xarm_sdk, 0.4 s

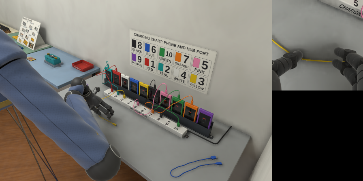R 545 -141 886, 41 -16 -90, 21 -94 27, 71, tips 0 -47 177, 15 47 178, -15 47 178. Base. Camera 39 -950 1661, 58 61 -54, 73 -69 1
arm.set_servo_cartesian([544.6, -140.5, 885.6, 163.3, -20.7, 18.5])
arm.set_gripper_position(396)
arm.move_thumb(0.0, -46.6, 176.6)
arm.move_index(15.2, 46.9, 178.2)
arm.move_middle(-15.2, 46.7, 178.2)
base.move(0.0, 0.0, 0.0)

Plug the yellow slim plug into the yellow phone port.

arm.set_servo_cartesian([491.8, -140.7, 881.7, 162.8, -19.9, 19.0])
arm.set_gripper_position(434)
arm.move_thumb(0.0, -53.6, 176.6)
arm.move_index(15.2, 46.8, 178.3)
arm.move_middle(-15.2, 46.6, 178.3)
base.move(-0.1, 0.0, 0.0)
